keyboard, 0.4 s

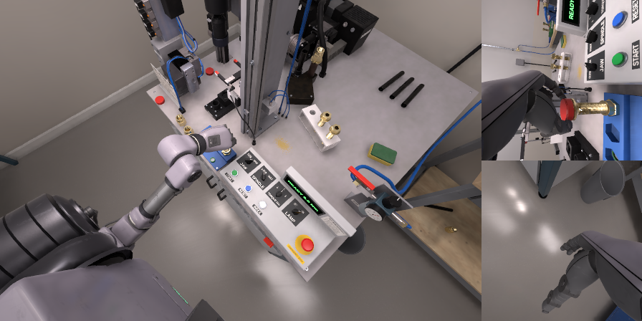R 221 1046 -438, -28 71 -64, 51 68 53, 96, tips 15 -12 123, 26 106 124, 5 106 125, -16 106 122, -40 102 103. L -59 633 344, 8 74 67, -99 11 -1, 24, tips 13 -19 124, 23 -72 125, 5 -44 67, -12 -42 59, -28 -39 53. Base. Head 40 68. Camera 1635, 0 93 37, 100 0 0

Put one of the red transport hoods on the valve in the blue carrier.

L> r1 x1 thumb -1 6 1 index 0 -7 1 little 0 -1 0
